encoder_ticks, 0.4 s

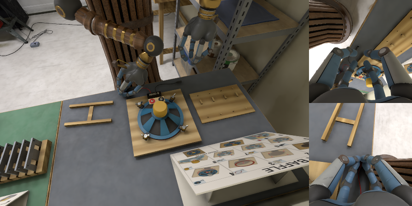R joints -36 -9 -6 92 -30 -111 -93, 346 -163 23, -4 -64 -77, -67 58 -45, 11, tips 0 -12 179, 12 0 179, 2 19 179, -14 -2 180. L joints 1 -19 -2 126 9 -104 -111, 399 190 148, 6 -16 -99, 40 91 -12, 35, tips 0 28 179, 27 0 179, 0 -27 179, -27 0 179. Torso joints 622. Base. Camera 860 -173 621, -53 18 -83, 39 92 -4
1643,1948,1977,3093,1708,784,985,11,0,-12,179,12,0,179,2,19,179,-14,-2,180,2059,1834,2028,3484,2147,867,790,35,0,28,179,27,0,179,0,-27,179,-27,0,179,622,0,0,2048

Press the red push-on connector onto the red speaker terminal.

1638,1949,1970,3101,1683,777,1015,0,0,-7,177,5,0,176,0,14,177,-5,0,176,2059,1834,2028,3485,2147,867,790,35,0,27,179,28,-1,179,0,-27,179,-27,0,179,622,0,0,2048
